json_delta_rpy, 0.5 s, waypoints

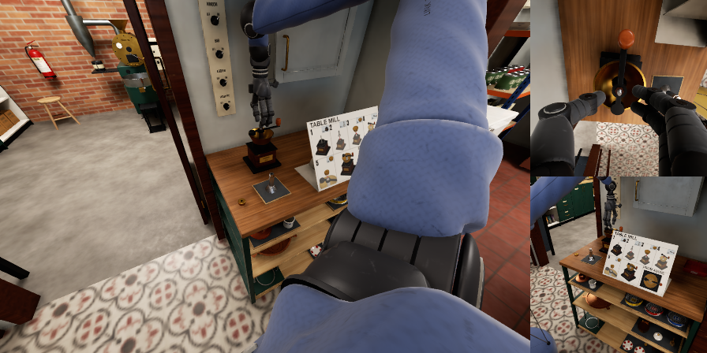R 680 -625 237, 0 1 -100, -95 30 0, 43, tips 0 -34 177, 15 32 178, -15 32 178. Base. Head -46 40. Camera 113 -69 577, 53 -55 -65, -72 -70 0

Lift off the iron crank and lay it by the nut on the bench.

{"arm": {"position": {"x": 0.8, "y": -0.1, "z": -37.6}, "rotation": {"roll": 0.2, "pitch": -0.4, "yaw": -3.0}, "thumb": {"thumb_x": 0.0, "thumb_y": -0.4, "thumb_z": -0.1}, "index": {"index_x": 0.0, "index_y": 0.6, "index_z": -0.1}, "middle": {"middle_x": 0.0, "middle_y": 0.6, "middle_z": 0.0}}, "base": {"forward": -0.4, "left": -0.3, "turn_left": 0.0}, "head": {"pan": 0.2, "tilt": 0.0}}
